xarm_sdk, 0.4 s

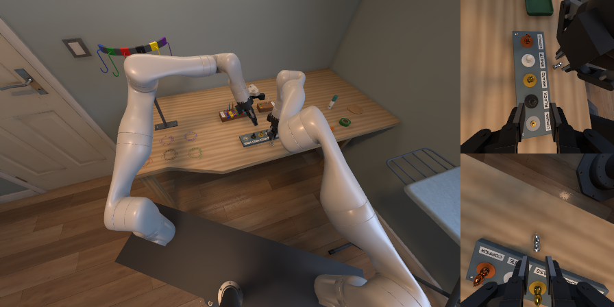R 648 -32 75, -1 0 -100, -85 53 0, 21. L 664 87 140, 6 -45 -89, -85 -48 19, 31. Camera 14 21 717, 57 17 -81, 29 -96 0
right.set_servo_cartesian([648.2, -31.5, 74.5, 179.8, -0.3, -121.9])
right.set_gripper_position(209)
left.set_servo_cartesian([664.3, 87.0, 139.7, 168.1, -24.1, -55.5])
left.set_gripper_position(305)

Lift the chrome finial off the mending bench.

right.set_servo_cartesian([649.7, -28.6, 54.3, 179.8, 0.1, -121.9])
left.set_servo_cartesian([657.5, 103.8, 153.7, 164.5, -22.1, -50.4])
